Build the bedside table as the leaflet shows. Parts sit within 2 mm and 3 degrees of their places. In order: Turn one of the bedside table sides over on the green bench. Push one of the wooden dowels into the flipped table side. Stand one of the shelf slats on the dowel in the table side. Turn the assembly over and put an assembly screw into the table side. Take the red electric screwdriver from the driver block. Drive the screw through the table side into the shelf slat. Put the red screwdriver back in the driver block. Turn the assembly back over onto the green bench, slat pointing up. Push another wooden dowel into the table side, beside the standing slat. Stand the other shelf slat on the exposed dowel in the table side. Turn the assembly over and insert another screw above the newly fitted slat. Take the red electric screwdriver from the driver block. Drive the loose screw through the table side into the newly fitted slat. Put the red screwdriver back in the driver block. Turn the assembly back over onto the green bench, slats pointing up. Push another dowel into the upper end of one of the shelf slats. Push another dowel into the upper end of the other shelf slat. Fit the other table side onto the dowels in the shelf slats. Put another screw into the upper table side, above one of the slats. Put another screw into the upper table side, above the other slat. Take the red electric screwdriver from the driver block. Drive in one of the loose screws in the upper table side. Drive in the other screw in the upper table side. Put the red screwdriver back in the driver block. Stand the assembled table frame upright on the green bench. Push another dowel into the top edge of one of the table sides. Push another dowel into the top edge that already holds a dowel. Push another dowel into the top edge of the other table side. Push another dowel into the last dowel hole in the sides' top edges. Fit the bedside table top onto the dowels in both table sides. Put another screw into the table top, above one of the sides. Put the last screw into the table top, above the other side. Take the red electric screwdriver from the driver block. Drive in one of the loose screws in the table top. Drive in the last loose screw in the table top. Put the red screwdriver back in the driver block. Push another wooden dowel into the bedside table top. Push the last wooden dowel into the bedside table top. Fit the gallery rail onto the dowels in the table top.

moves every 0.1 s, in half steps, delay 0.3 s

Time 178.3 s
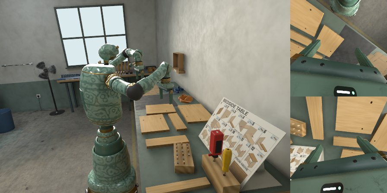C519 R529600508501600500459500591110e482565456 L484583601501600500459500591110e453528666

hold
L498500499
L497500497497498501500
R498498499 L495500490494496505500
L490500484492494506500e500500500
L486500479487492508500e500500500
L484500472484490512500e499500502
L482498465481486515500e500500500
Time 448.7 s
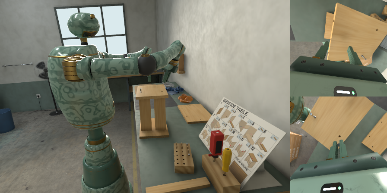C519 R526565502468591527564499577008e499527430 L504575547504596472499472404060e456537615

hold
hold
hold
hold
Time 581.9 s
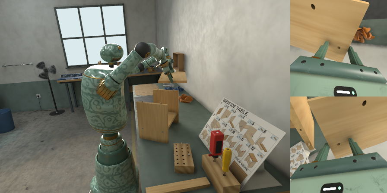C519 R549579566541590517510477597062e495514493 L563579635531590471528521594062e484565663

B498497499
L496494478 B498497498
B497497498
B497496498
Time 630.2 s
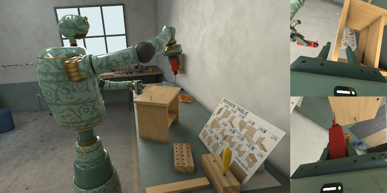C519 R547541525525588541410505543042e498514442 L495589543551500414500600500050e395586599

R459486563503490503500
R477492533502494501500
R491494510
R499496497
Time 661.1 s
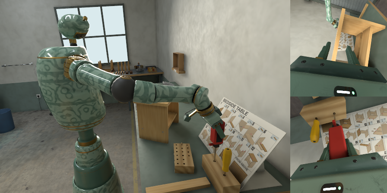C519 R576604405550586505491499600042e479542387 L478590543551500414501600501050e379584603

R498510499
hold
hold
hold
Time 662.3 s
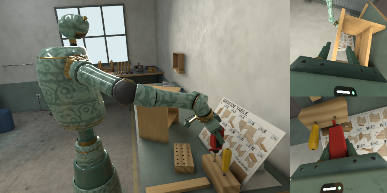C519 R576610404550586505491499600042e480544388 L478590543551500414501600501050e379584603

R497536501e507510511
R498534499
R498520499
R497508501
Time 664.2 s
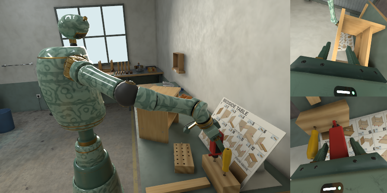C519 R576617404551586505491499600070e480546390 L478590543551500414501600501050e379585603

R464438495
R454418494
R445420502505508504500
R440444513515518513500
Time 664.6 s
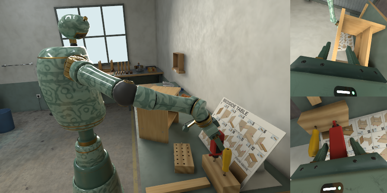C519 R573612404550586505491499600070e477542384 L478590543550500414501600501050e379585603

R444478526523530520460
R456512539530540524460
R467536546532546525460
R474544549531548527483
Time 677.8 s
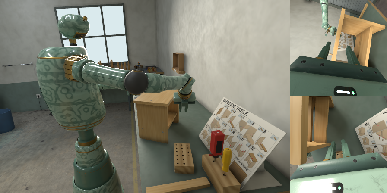C519 R550606463508589545598501481019e488540398 L478590543551500414501600501050e379585603

R499584424496532501500
R497572436496528499500
R497556451496520499500
R498530472498512499500
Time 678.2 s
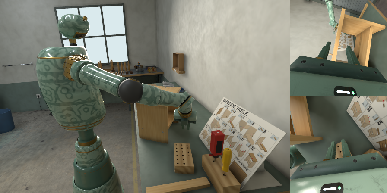C519 R550625446517590540591501458019e483546393 L478590543551500414501600501050e379584603

hold
hold
hold
hold
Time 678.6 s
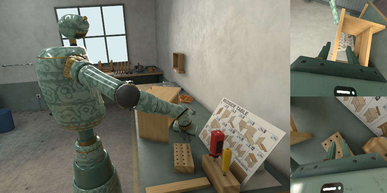C519 R550633439521591536586500449019e481549391 L478590543551500414501600501050e379585603

hold
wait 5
R504524499501500498500
R508546500501500496500
R506546500
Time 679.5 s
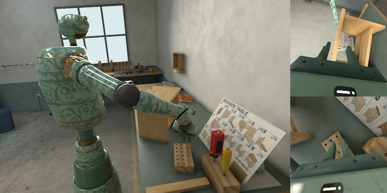C519 R550633440521591536586500449019e481549391 L478590543551500414501600501050e379585603

R502534501
R500518500
hold
hold
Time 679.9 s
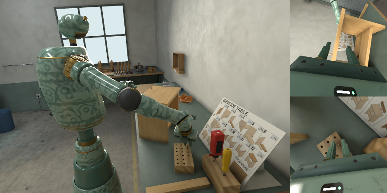C519 R551642440522590537586499449019e482555396 L478590543551500414501600501050e379585603

R500500500500500500481
hold
hold
hold
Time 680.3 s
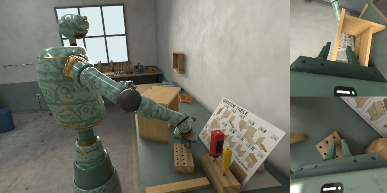C519 R551643440523590537586499449016e482555396 L478590543551500414501600501050e379585603

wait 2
R498486499
R498466499
R496438501500498500500e500458475
R486414506499492502500
R464404516500478506500
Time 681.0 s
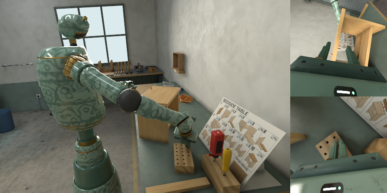C519 R551641440523590537586499449006e481553394 L478590543551500414501600501050e379585603

R439406527501462511500
R427408532501456511500
R423408531501454509500
R423408532500454508500
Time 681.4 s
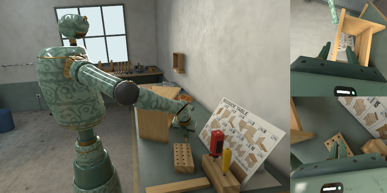C519 R545623442517591539591501459006e479542387 L478590543550500414501600501050e379584603

R425408533500454506500
R424410535503454505500
R425412537503454505500
R429414547501454503500
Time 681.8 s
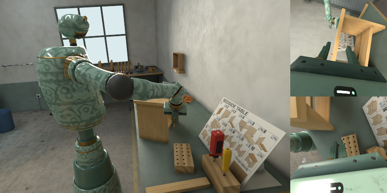C519 R529603449499591541599506491006e476535381 L478590542550500414501600501050e379584603

R432418558502454501500
R438428571504456499500
R442442585504456499500e543480549
R447460597505456497500e551482564
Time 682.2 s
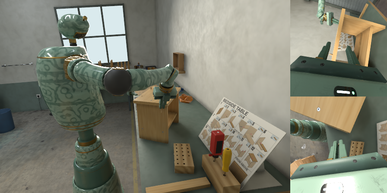C519 R516587456486591539598507520006e476531381 L478590542550500414501600501050e379584603

R453478603505458497500
R456492608505460497500
R457502604504462495500
R464508587502468494500
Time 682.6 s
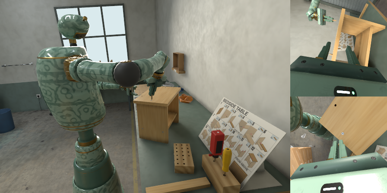C519 R502574477474590534584504554006e487527395 L478590542551500414501600501050e379585603

R471508566501476496500
R484506537503488499500
R495502511503496499500
hold
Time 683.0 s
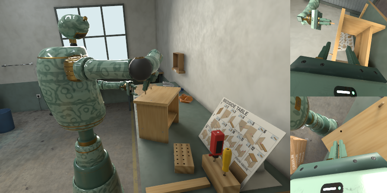C519 R493574498468591527567501575006e495528414 L478590543551500414501600501050e379585603

hold
hold
hold
hold
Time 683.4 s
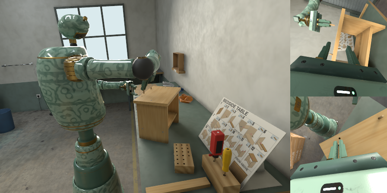C519 R492575500468591527564499577006e496528415 L478590542550500414501600501050e379585603

hold
hold
R491504508
R485510514
R482514517502500501500
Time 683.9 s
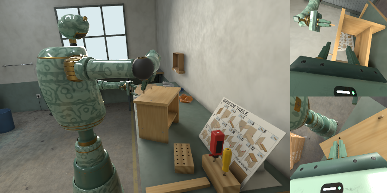C519 R492575501468591527564500577006e496528415 L478590543551500414501600501050e379585603

R484518516
R491518510
R497516503
R498514499
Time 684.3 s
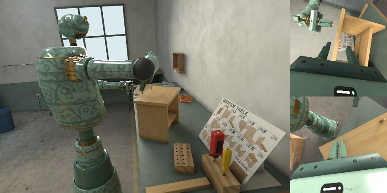C519 R489577504468590528564499577006e496529417 L478590543551500414501600501050e379585603

R498512499
R500510500
R501510498
hold
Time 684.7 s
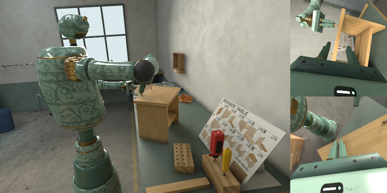C519 R488581505468590528564499577006e496532418 L478590543551500414501600501050e379585603

hold
hold
R501502498
R501500498498500499510
R501500498498500499509
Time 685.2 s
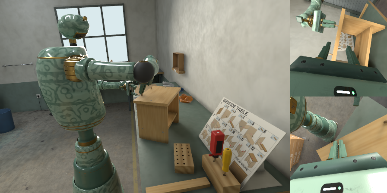C519 R488582505468590528564499577006e496532417 L478590543551500414501600501050e379585603

hold
hold
R498496499
R497482501
R497472501
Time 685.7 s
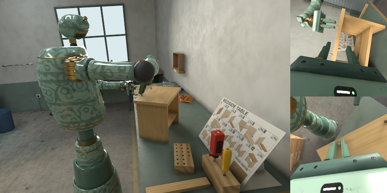C519 R489582504468591528564499577015e496532418 L478590543550500414501600501050e379585603

R500478500
hold
hold
R498500499500500500485
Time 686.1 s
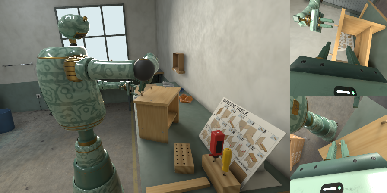C519 R488578505468591527564499577015e497529418 L478590543550500414501600501050e379585603

hold
hold
hold
R500502500
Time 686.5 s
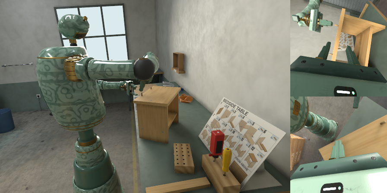C519 R488578504468591527564499577000e497529418 L478590543551500414501600501050e379585603

R499514502
R497526501
R497532501
R496534499
R496530499499500502500
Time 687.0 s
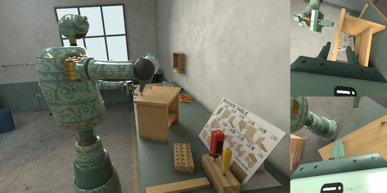C519 R488580505468591528564499577000e497531418 L478590543551500414501600501050e379585603

hold
hold
hold
hold
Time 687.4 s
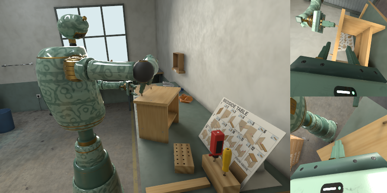C519 R488581505468590529564498577000e496532418 L478590542550500414501600501050e379585603

R499512497
R499494496
R503466484501498498500
R505444464504494495540
R509468430504488493540
R514502402507482490540
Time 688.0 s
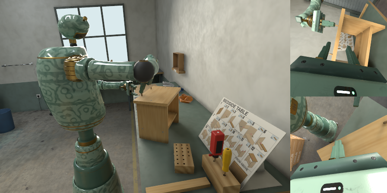C519 R488580504467590528564499577000e496530416 L478590543551500414501600501050e379585603

R516520390508480488526
R517524386508482488500
R515528385506482487500
R514534389504482487500
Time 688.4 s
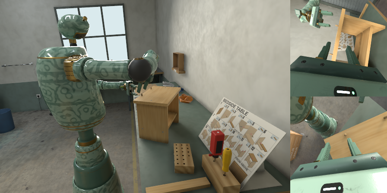C519 R491576488471591529556491583066e489530399 L478590543550500414501600501050e379585603

R515544392502482488500
R516552394497484489500
R517558398495484488500
R516564402495482488500
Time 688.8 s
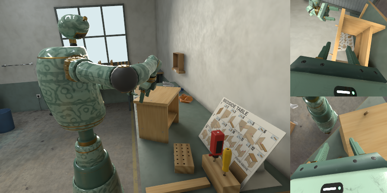C519 R494583464476592530543482589066e475532380 L478590543550500414501600501050e379585603

R517568405495482488500
R518568403493484489500
R516568402491482489500
R515568404491482489500
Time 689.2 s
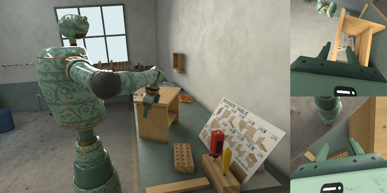C519 R498596442481595525529481594066e463532371 L478590543550500414501600501050e379585603

R515568404492482487500
R513568404492480487500
R513568404489480488500
R514566402487480488500
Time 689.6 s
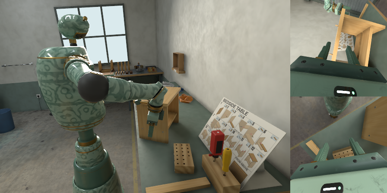C519 R502611420486597517515485598066e457532367 L478590543551500414501600501050e379585603

R514566402487478488500
R513562406487478488500
R511554419489482488500
R509540438492486491500
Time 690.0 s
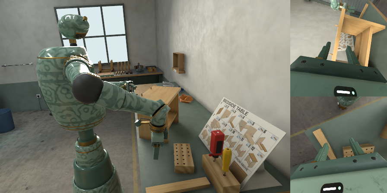C519 R505624402492599509501491600066e455532366 L478590543551500414501600501050e379585603

R504522466495492494500
hold
R500500500
hold
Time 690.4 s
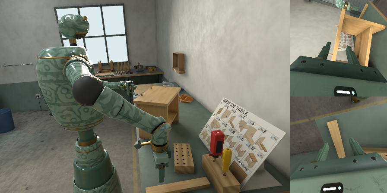C519 R507637383499600501486499599066e455535367 L478590542551500414501600501050e379585603

hold
hold
hold
hold
hold
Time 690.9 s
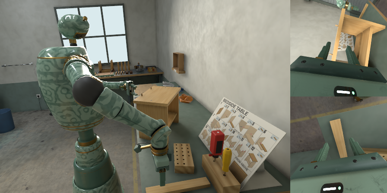C519 R507637382500600500486500599066e455535367 L478590543551500414501600501050e379585603

R490516499
R478534497
R468552496499500497500
R466560496
R478554497
R490542497
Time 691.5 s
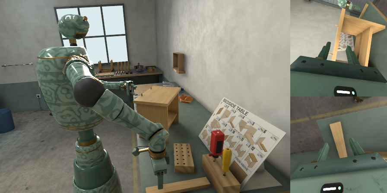C519 R503644382500600500486500599066e456536367 L478590543551500414501600501050e379585603

R497532501
R498524499
R500512500
R500504500
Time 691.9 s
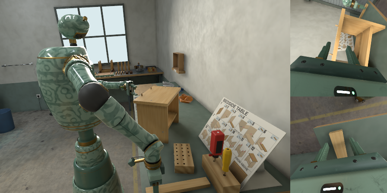C519 R500653381501600500486501599066e458540369 L478590542551500414501600501050e379585603

hold
R500498500500500500460
R500498500500500500460
R500498500500500500460
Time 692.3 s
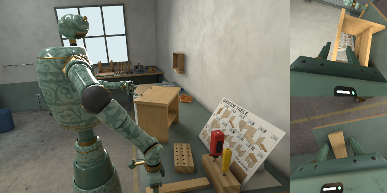C519 R500656381501600500486501599066e459543370 L478590543551500414501600501050e379585603

R498500499500500500461
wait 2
R500478500 L505494497510504488500
R500456500 L510488495522508476500e525492508
R502446501 L517482493532512466500e535488509
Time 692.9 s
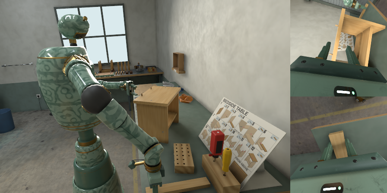C519 R500656382501600500486500599039e459542370 L478590543551500414501600501050e379585603

R499450502 L519480491536514459500e542488507
R499468502 L521478492538516458500e545488504
R501486504503498499500 L521478492540516458500
R510478520506486494500 L521478492539518456500
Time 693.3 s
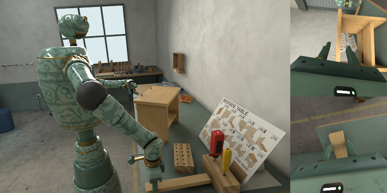C519 R500648381500600499486501599039e456538367 L480587541546505411517597515050e384583604

R518458541512474487500 L521478492539520456500
R528436565519462481500 L521476494538520458500
R533424582520452477500 L518476495537520457500
R540420588520448477500 L518478497537522457500
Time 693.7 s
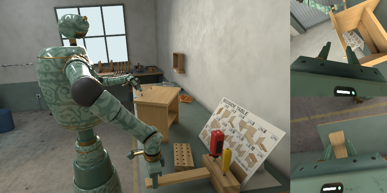C519 R502641384503600503479498598039e453533365 L486582539537519409554575538050e396580605

R543422591520450477500 L520478498537524457500
R543422589518454474500 L520478498536524459500
R543420591518454474500 L520476498536526459500
R540420592517454472500 L518476502536528459500
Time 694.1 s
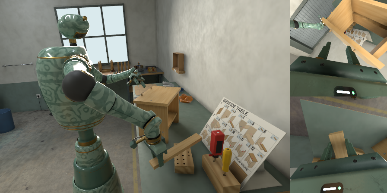C519 R509625402515597520445492583039e450529364 L490578539531534411581540543050e406576605

R538422592517456472500 L516476501535530461500
R536420591516456469500 L516476501535532461500
R535420590516456469500 L518474503535532463500
R531420594516456467500 L517474505534534465500
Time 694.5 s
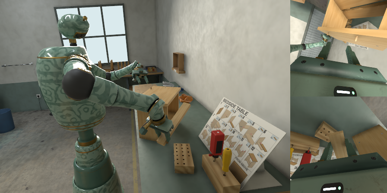C519 R517610419522591536421496561039e451528364 L494573538526546415594507533050e413572604

R531420596515456467500 L515474505536536465500
R528422599515454465500 L515472507535538467500
R525426602518454464500e546510527 L515472507535538469500
R522434605518458464500 L514470509534540471500
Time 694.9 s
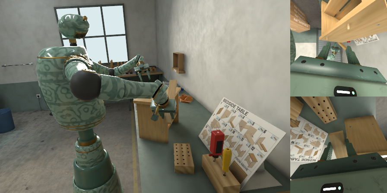C519 R526591442527578556405514527039e457531367 L498567539521563425596470502050e426562602

R520440609518458464500 L512470510536542473500
R514450615518458464500 L511466512537542476500
R510458616520460462500 L510466514536542478500
R505462619522462463500 L510464514537544482500
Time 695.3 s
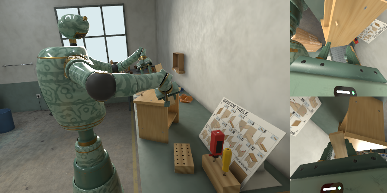C519 R531576464524564573408538497039e468534375 L502561541516577438581454464050e435551599

R503466618522464463500e552538569 L510462516538546487500
R500468620523466461500e550542576 L509458518539546489500
R498468619525468462500e543550583 L507456519538546491500
R498470619525472462500e536554591 L504452520541546496500
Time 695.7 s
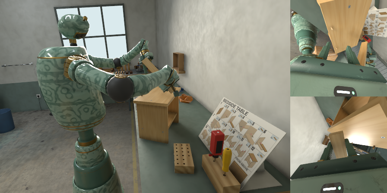C519 R533567490515547587426564478039e481542388 L504554544511590457556459428050e442537594

R497470618525474462500e531554602 L502450520542544500500e515402465
R494470620525476460500e523552608 L500456519535536503500e506406468
R493470617527480460500e515548614 L499464516526526504500e503430471
R490468618526484462500e505542619 L499478510516514503500e502462482
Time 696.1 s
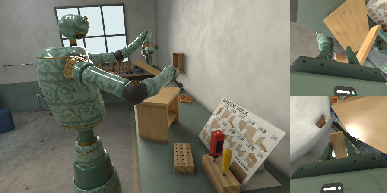C519 R534561513506531595451584476039e488550403 L506545548505598479529479407050e446525589

R489470614526486464500e498532621
R490474598522490469500e494520607
R492478573517494478500e491510581
R494488538510498488500e496504545
